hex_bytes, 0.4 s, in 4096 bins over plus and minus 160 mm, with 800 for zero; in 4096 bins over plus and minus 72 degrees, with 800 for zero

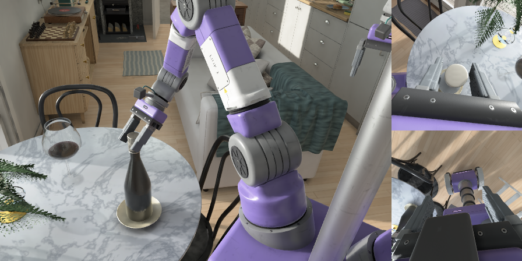R 481 308 758, 0 100 0, 83 0 -56, 94. L -164 525 727, -51 71 -48, -68 0 73, 52. Camera 835, 2 55 84, 100 -4 0

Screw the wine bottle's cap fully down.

80080080080080080000079D7FC83A81B7367CD73B
